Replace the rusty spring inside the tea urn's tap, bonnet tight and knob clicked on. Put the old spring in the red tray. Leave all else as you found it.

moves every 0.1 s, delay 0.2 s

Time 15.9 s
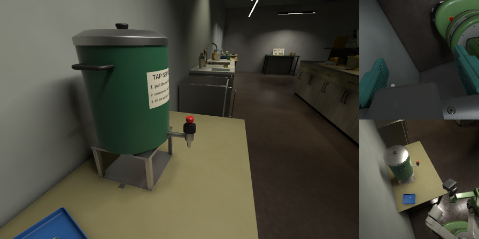C525 R437533216500600500585500448094e451501140 E531525

hold
E491503
E467510
E433520
E401529
E379536
E371538
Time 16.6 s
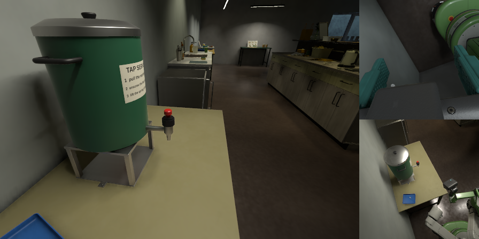C529 R441531202500600500595500470094e473500131 E517529

E379536
E401530
E435520
hold
hold
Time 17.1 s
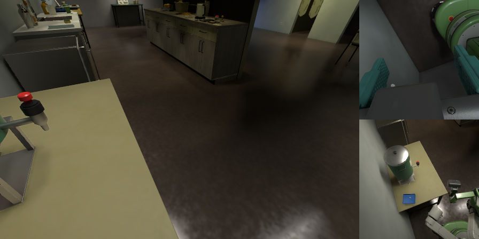C539 R466527174500600500596500529094e533496134 E483539

hold
hold
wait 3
R500498500
R500492500e500493500
R500485500e500485500
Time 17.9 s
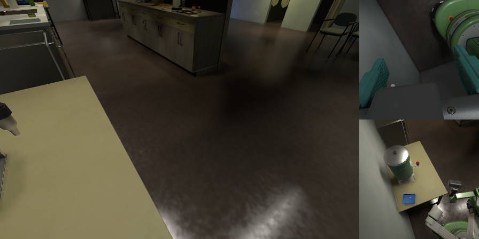C540 R469527173500600500594500534094e538495136 E480540

R500480500e500480500
R500476500e500478501
R500476500e500479501
R501480500e500481500
R501480500e500481500
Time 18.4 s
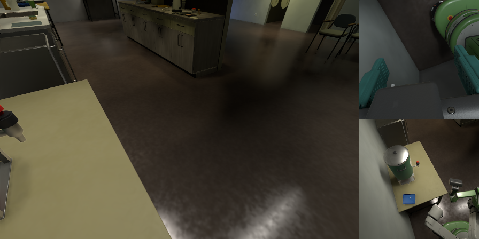C540 R469525173500600500594500534094e538494137 E480540

R500480500e500481500
R500482500e500481500
R500482500e500481500
R500482500e500482499
R500480500e500480500
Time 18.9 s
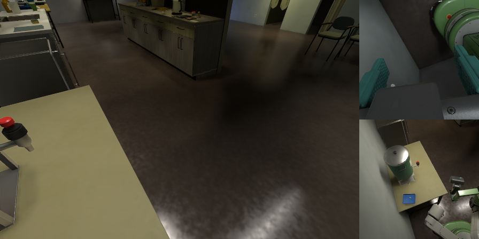C540 R469525173500600500594500534094e538494137 E480540

R500480500e500480500
R500481500e500481500
R500481500e500481500
R501480500e500481500
R501482500e500482499
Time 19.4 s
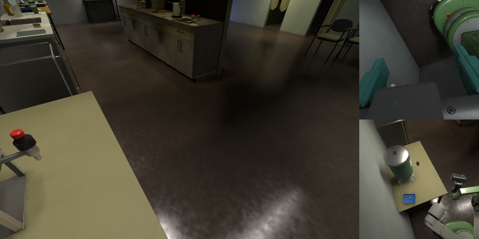C540 R469525173500600500594500534094e537494137 E480540

R500489500e501485498
R500496500
R500499500
hold
hold
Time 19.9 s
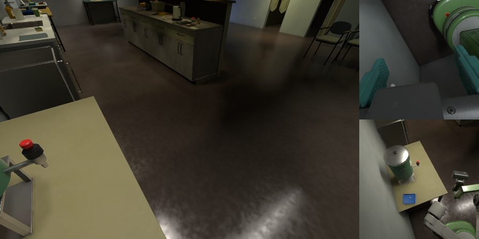C540 R469527173500600500594500534094e538496136 E480540

hold
hold
Re495507498
Re491514496
Re489518495
R501505504e487522495
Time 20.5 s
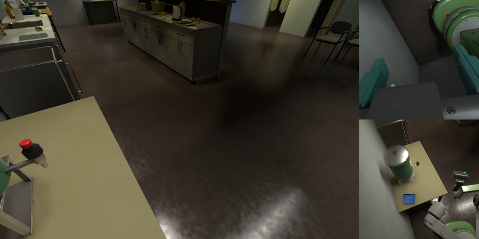C540 R469527173500600500594500534094e536499135 E480540

R501516510e488521496
R500527518
R501536524
R502542528e489520498
R502544530e488519499
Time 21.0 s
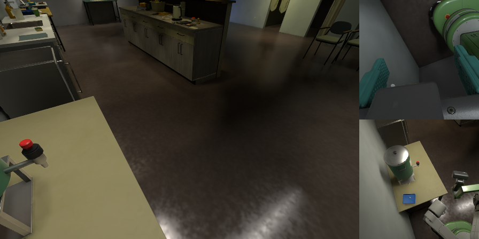C540 R469536179500600500594500534094e530510133 E480540

R502544531e485521500
R502544532e482521502
R503543533e480520504
R504542534e477520507
R505540536e475517509
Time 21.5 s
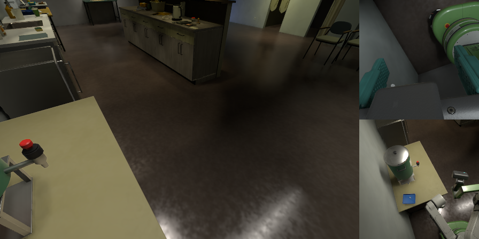C540 R470560195500600500594500534094e521521134 E480540

R506538538
R507535541
R507532543
R509529545
R511525547e460511530
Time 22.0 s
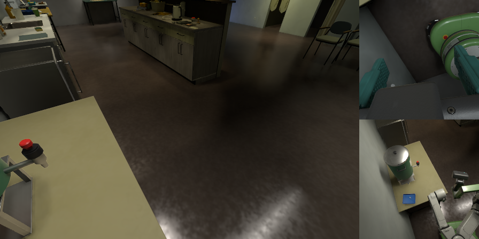C540 R474581216500600500594500534094e504530142 E480540

R512520549
R513515550
R514509552
R515504552
R516501552e466500555
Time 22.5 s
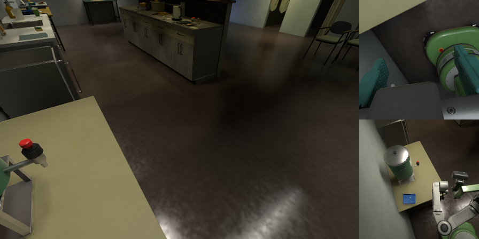C540 R480592243500600500594500534094e481535163 E480540

R517500552e469498558
R516499553e474510560
R515498553e480526561
R513496553e487527564
R512497553e491516563
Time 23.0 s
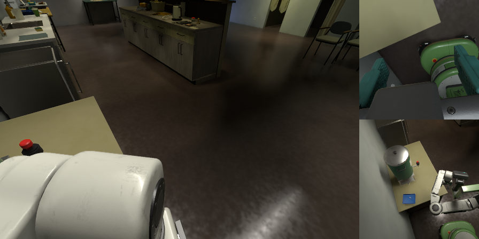C540 R489593272500600500594500534094e465540196 E480540

R511496554e495508562
R510495553e499504559
R508494554
R507493554
R506492554
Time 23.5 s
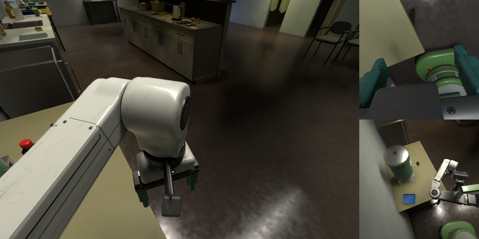C540 R495591301500600499594500534094e463546229 E480540

R504491554
R503491551
R503491547e515497542
R502492540e514494535
R501494533e512492527
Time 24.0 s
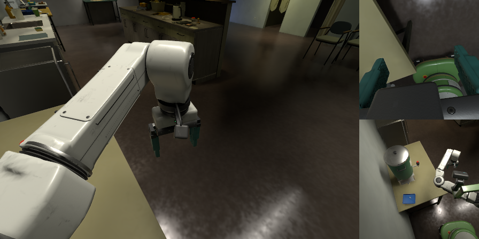C540 R498587330500600499594500534094e470542256 E480540

R500495521e508493517
R500498509e503497506
hold
hold
hold
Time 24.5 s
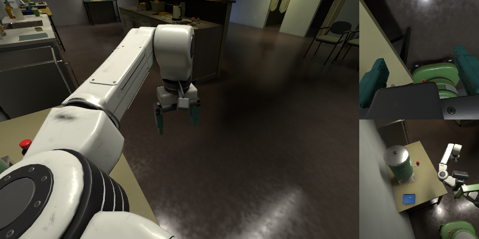C540 R498585342500600500594500534094e474540264 E480540

R500499500
hold
B501497502
B502494505
B504491507
B505488509
B506485511
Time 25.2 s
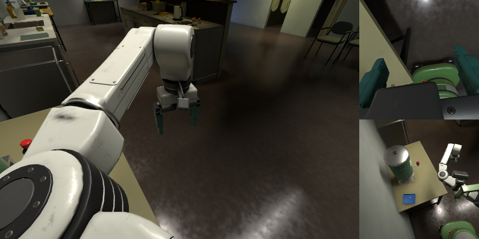C540 R498585342500600500594500534094e474540264 E480540

B507482513
R500500500 B508479515
B509475518
B510473520
B512470522
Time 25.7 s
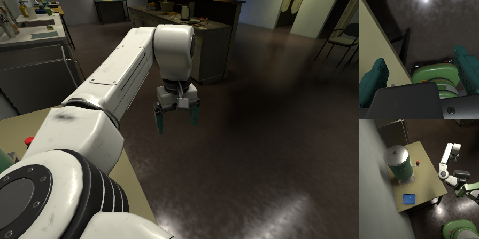C540 R498585342500600500594500534094e474540264 E480540

B513468524
B514465526
B515462527
B516460529
B518457531
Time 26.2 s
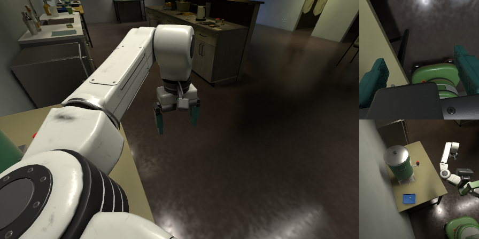C540 R498585342500600500594500534094e474540265 E480540

B519455533
B519453535
B520451537
B521449538
B522446539
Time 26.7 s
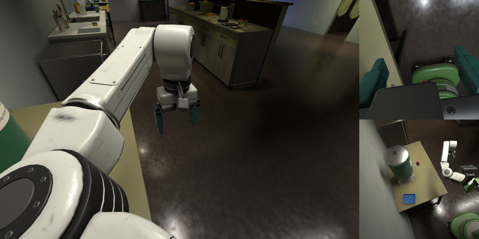C540 R498585342500600500594500534094e474540265 E480540

B523444541
B524443543
B525442543
B525440544
B526439546
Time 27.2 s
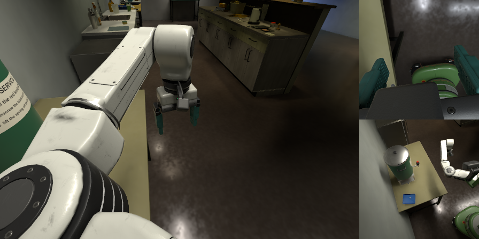C540 R498585342500600500594500534094e474540265 E480540

B527437547
B527436547
B527435548
B528435549
B528434549
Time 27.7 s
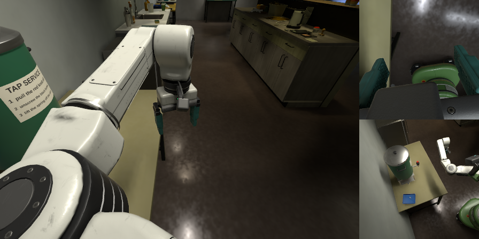C540 R498585342500600500594500534094e474540265 E480540

B528433549
B529432550
B529432551
B529432551
B529432550
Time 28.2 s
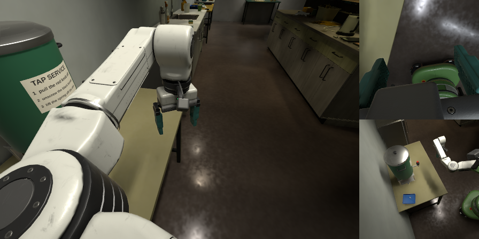C540 R498585342500600500594500534094e474540265 E480540

B529432550
B529432550
B529433550
B529433550
B528433550
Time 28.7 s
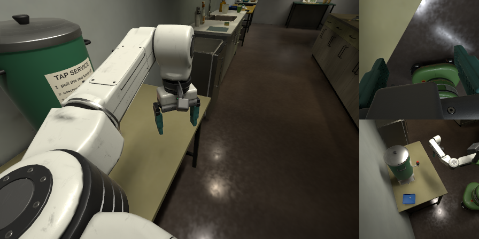C540 R498585342500600500594500534094e474540265 E480540

B528434549
B528435548
B527436547
B526437546
B526439546
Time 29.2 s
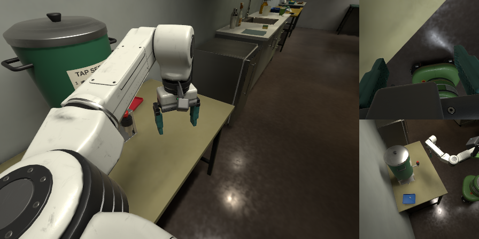C540 R498585342500600500594500534094e474540265 E480540

B526440545
B525441543
B523443542
B523445541
B523447540
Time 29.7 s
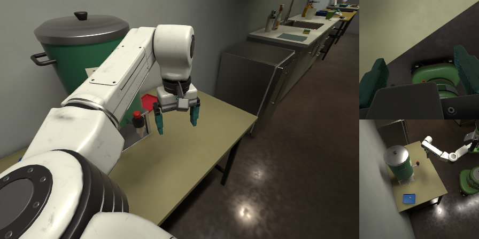C540 R498585342500600500594500534094e474540265 E480540

B521448539
B520450537
B519452535
B519455533
B518457531
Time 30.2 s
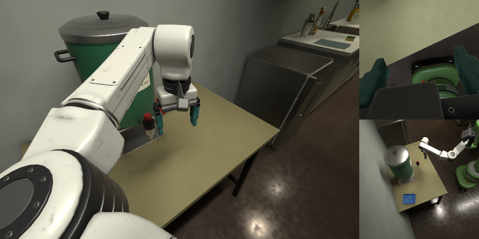C540 R498585342500600500594500534094e474540265 E480540

B516460530
B515462528
B514464526
B513467524
B512470522
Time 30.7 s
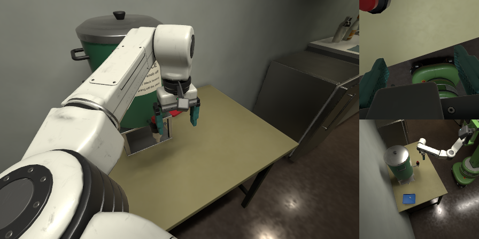C540 R498585342500600500594500534094e474540265 E480540

B511473520
B510476518
B509479516
B507481514
B506484511
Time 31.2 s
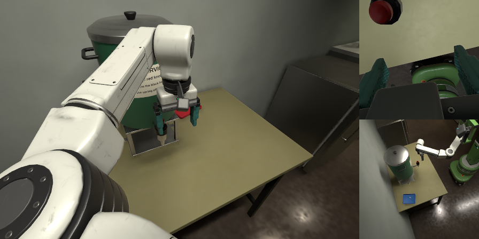C540 R498585342500600500594500534094e474540264 E480540

B505488509
B504491507
B502493505
hold
hold
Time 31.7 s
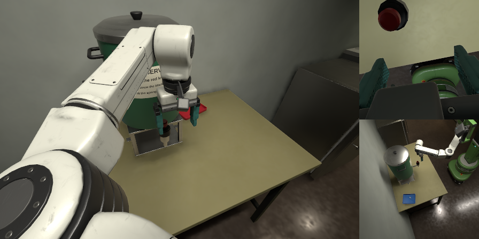C540 R498585342500600500594500534094e474540264 E480540

hold
hold
hold
hold
R493498507500500500460
R485496514500500500460
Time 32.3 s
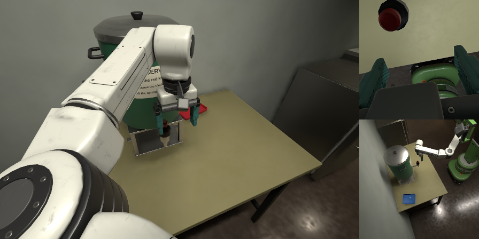C540 R498585342500600500594500534094e474540264 E480540

R480494518500500500460
R479494519
R483495516500500500460
R488496512501500500467
R493498506
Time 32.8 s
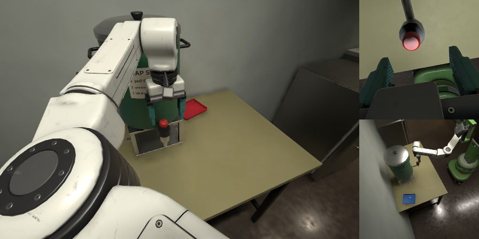C540 R489583351501600499594500534072e477537270 E480540

R497499502500500501500
R500500500
hold
hold
hold
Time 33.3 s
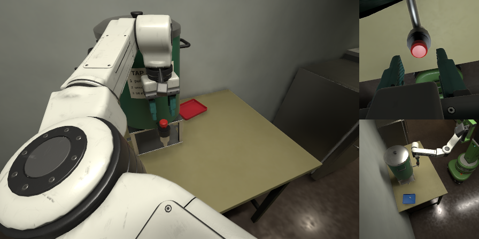C540 R487582352500600500594500534048e478536271 E480540

R500507500
R500515500
R500519500
R500518501e500507499
R500516501e500505499
R500512500
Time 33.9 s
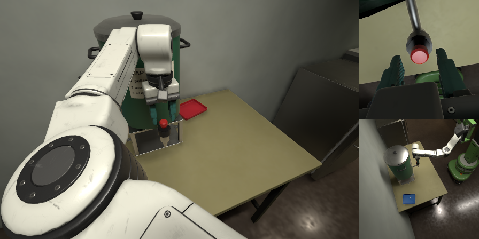C540 R487588352500600500594500534048e478540271 E480540

R500506500
hold
R501500500
hold
R500499499500500500468
hold
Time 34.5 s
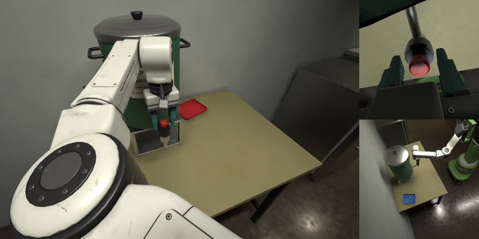C540 R487593353500600500594500534048e478541271 E480540

R500499500
hold
hold
hold
hold
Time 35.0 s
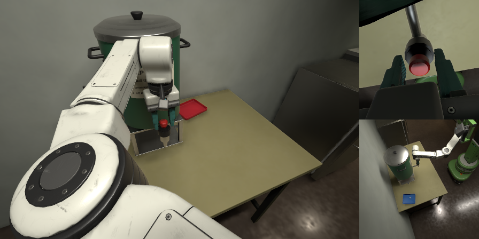C540 R487593353500600500594500534033e478541271 E480540

hold
hold
R500497500
R500495500
R500493500
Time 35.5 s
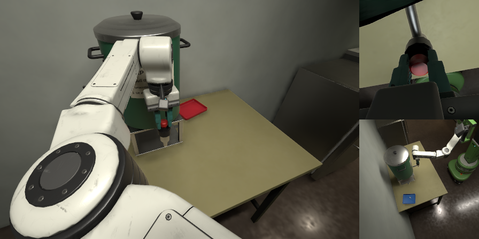C540 R487592353500600500594500534025e478541271 E480540

R500490500
R501492500
R501493500
R500493499
R500491499
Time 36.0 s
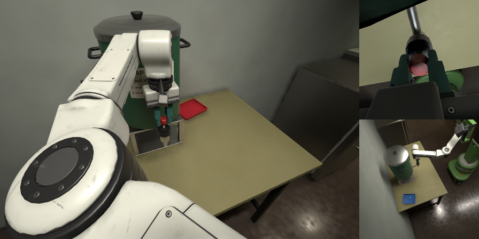C540 R487589353500600500594500534025e478539271 E480540

R499486498
R499483495500501500500
R496486484500503500500
R493492473500505500500
R489497461500506499500e483517467
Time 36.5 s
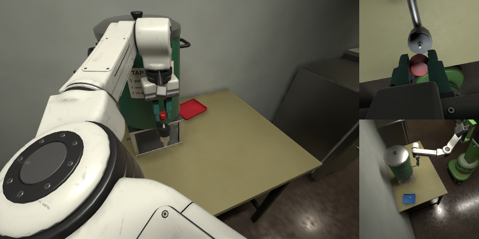C540 R486582349500600500595500532025e476537269 E480540

R487502455500506499500
R486511454500505500500e483513457
R488521458499506500500e485506456
R490534466499506500500e491515464
R492544473500506500500e496524470
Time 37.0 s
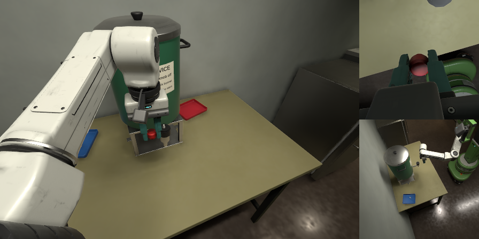C540 R480586327500600500598500521025e467544247 E480540

R495551481500506500500e500528477
R497553488500506500500e503528485
R498554494500506500500e505528491
R499554497500506500500e507527495
R500554499500506500500e509529498
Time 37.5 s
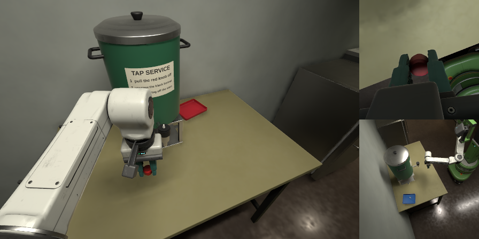C540 R477613318500600500600500510025e467558236 E480540

R500553500500506500500e512532499
R500549500500506500500e511527500
R500543500500506501500e509519501
R500534500501506501500e507514501
R501524500501505500500
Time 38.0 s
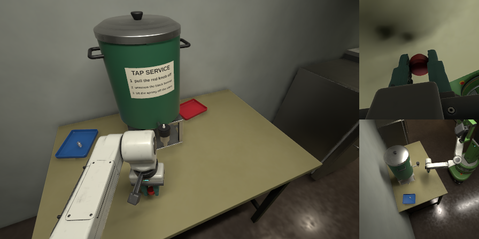C540 R477641318500600500600500498025e472572236 E480540

R500512500500503500500
R500504499
hold
hold
hold
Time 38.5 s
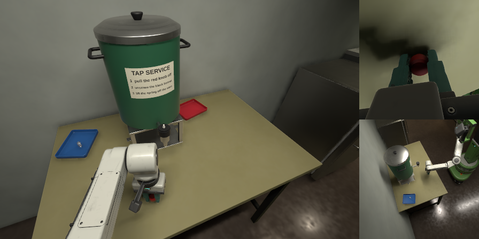C540 R477648317500600500600500493025e474575236 E480540

hold
hold
R500498501
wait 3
R501501499
R501503499
R500505500
R500506500
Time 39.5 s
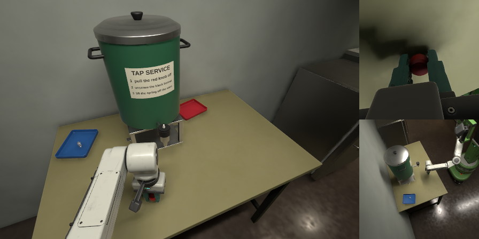C540 R477648317500600500600500493025e474576236 E480540

R500505500
R500505500
R500505500
R500500500
hold
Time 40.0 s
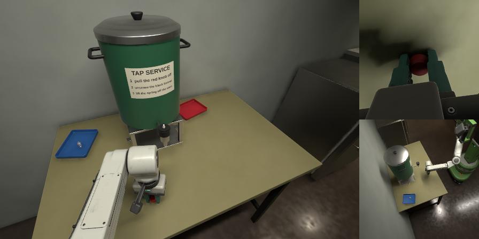C540 R477651318500600500600500493025e475577236 E480540

hold
hold
hold
hold
R500500500500500500532
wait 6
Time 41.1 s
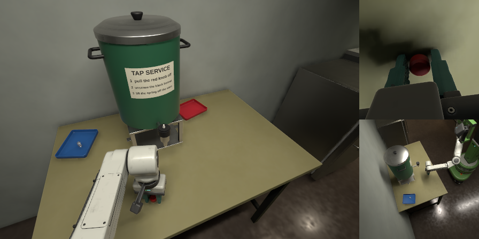C540 R477651318500600500600500493042e475577236 E480540

hold
R500497499
R500487499500501500500
R500476500500503500500
R500467501500509500500
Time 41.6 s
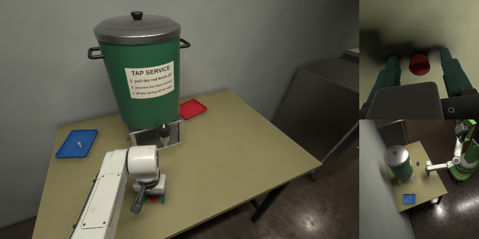C540 R477650317500600500600500493057e474576236 E480540

R500461500500515500500
R500458500500517500500e489475499
R501458500500518500500e490475500
R501459500500518500500e491475501
R500459500500518500500
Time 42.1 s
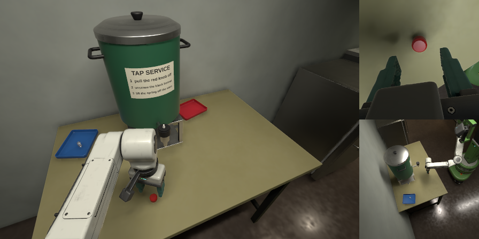C540 R477630318500600500596500471057e469565235 E480540

R500459501500518500500
R501459503500517499500
R502459505500517499500
R502459507500518500500e496473509
R503461511499518500500
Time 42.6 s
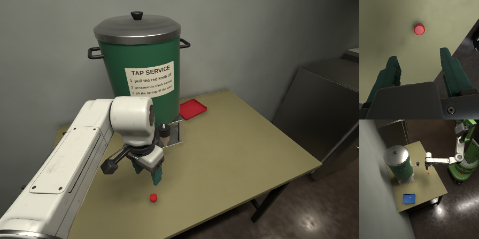C540 R477608318500600500581500441057e466552237 E480540

R504463516500517500500e502481521
R507468522500518500500e505490524
R508474527500518500500e509497532
R510485533500517500500
R511493537500517500500
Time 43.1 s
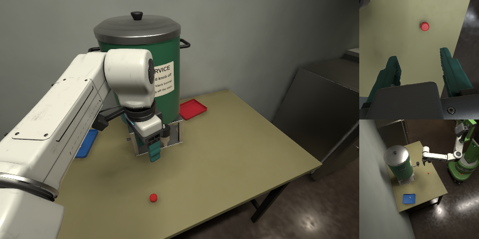C540 R480588327500600500556500417057e467543249 E480540

R511498539500518501500
R511502538501518501500
R509509531501517500500
R507516524500517500500
R504524515500518500500
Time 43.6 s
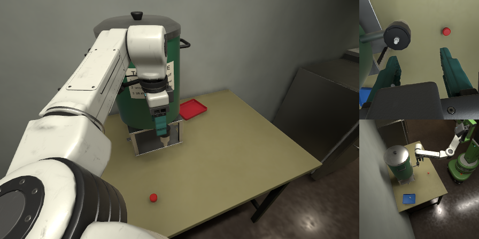C540 R485586347500600500525500403057e476541267 E480540

R503528507501518500500
R501525502501518500500
R500519501501516501500e500506499
R500511500500510500500
hold
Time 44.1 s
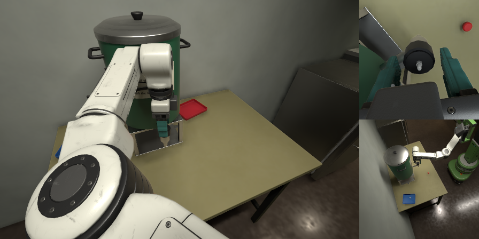C540 R487599353500600500492500400057e479546271 E480540

hold
hold
R500499499500500501473
hold
hold
